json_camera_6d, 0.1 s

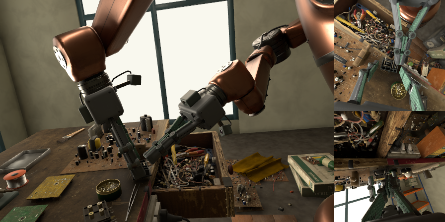R -30 97 541, -72 66 -20, 41 19 -89, 0. L -74 115 553, 38 88 30, 25 22 -94, 74. Camera 279, -12 -96 -25
{"right": {"position": [-0.030, 0.097, 0.541], "rotation": [0.552, 0.728, 0.407, 0.412, 0.186, -0.892], "gripper": 0.000}, "left": {"position": [-0.074, 0.115, 0.553], "rotation": [0.894, -0.429, 0.132, 0.245, 0.221, -0.944], "gripper": 0.074}}

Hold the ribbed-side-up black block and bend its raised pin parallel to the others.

{"right": {"position": [-0.030, 0.097, 0.541], "rotation": [0.552, 0.728, 0.407, 0.412, 0.186, -0.892], "gripper": 0.000}, "left": {"position": [-0.073, 0.114, 0.553], "rotation": [0.894, -0.429, 0.132, 0.246, 0.222, -0.944], "gripper": 0.048}}
